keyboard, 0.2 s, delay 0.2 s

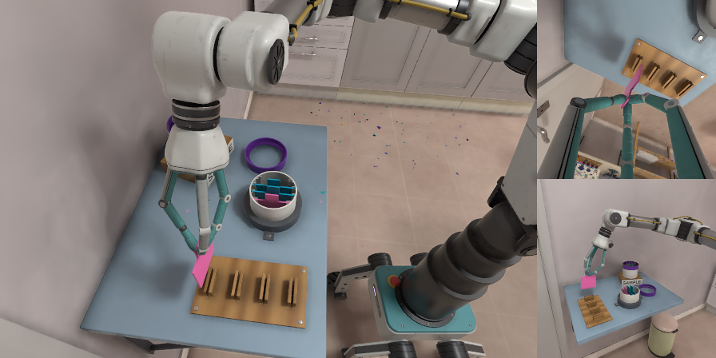R -108 453 221, -8 91 -40, 98 0 -21, 0, tips 0 -6 200, 5 5 199, -4 5 199. Base. Camera 623, 0 79 62, 100 -1 0

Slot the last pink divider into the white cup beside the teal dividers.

> d22 r2 w37 e14 z5
